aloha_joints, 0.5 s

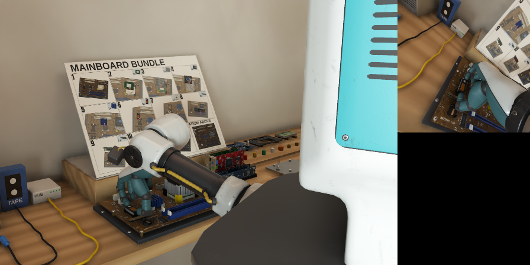R joints 17 -1 92 -13 -72 19, 533 -255 22, 1 1 -100, 94 -33 0, 25, tips 17 19 106, 17 73 108, 7 45 63, -10 42 56, -22 41 51. Torso joints 383. Base. Camera -36 406 432, 50 -82 -26, -85 -52 1
[0.291, -0.021, 1.599, -0.227, -1.253, 0.339, 0.26, 0.017, 0.019, 0.106, 0.017, 0.073, 0.108, 0.007, 0.045, 0.063, -0.010, 0.042, 0.056, -0.022, 0.041, 0.051, 0.383, 0.000, 0.000, 0.000]

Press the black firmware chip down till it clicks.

[0.260, -0.036, 1.678, -0.239, -1.298, 0.326, 0.26, 0.017, 0.019, 0.107, 0.017, 0.074, 0.108, 0.007, 0.044, 0.069, -0.010, 0.039, 0.059, -0.021, 0.039, 0.056, 0.383, 0.000, 0.000, 0.000]
